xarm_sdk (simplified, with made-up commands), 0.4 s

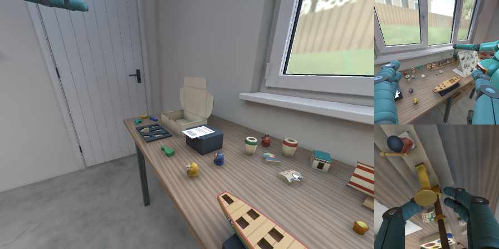R 469 -610 54, -11 -29 -95, 70 -70 13, 25, tips 0 -22 145, 12 21 147, -12 21 147. L 279 355 431, 50 -86 -11, -86 -51 0, 126, tips 0 75 145, 12 -74 147, -12 -74 147. Base. Head 34 21. Camera 185 52 311, 78 52 -35, 55 -83 0
right.set_servo_cartesian([469.2, -610.5, 54.3, 172.1, 15.9, 42.6])
right.set_gripper_position(170)
right.move_thumb(0.0, -21.5, 145.1)
right.move_index(11.5, 20.8, 146.9)
right.move_middle(-11.5, 20.8, 146.9)
left.set_servo_cartesian([278.5, 354.5, 431.5, -178.3, -83.5, -61.2])
left.set_gripper_position(850)
left.move_thumb(0.0, 75.1, 145.4)
left.move_index(11.5, -74.1, 146.5)
left.move_middle(-11.5, -74.1, 146.5)
base.move(0.0, 0.0, 0.0)
head.move(33.7, 20.7)

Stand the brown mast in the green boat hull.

right.set_servo_cartesian([463.8, -605.6, 40.6, 173.0, 17.2, 43.4])
right.move_thumb(0.0, -21.6, 145.0)
right.move_index(11.5, 21.3, 146.8)
right.move_middle(-11.5, 21.3, 146.8)
left.set_servo_cartesian([278.2, 353.6, 432.4, -177.3, -83.3, -62.2])
base.move(0.0, 0.1, 0.0)
